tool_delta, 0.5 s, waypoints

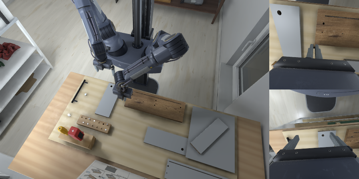R -213 868 653, 0 100 0, 95 0 -30, 110. L -83 899 460, -1 100 -1, 95 0 -31, 6. Base. Camera 988, -1 86 51, 100 2 0

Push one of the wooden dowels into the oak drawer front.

R500500500 L578531517500501500494 B500500500
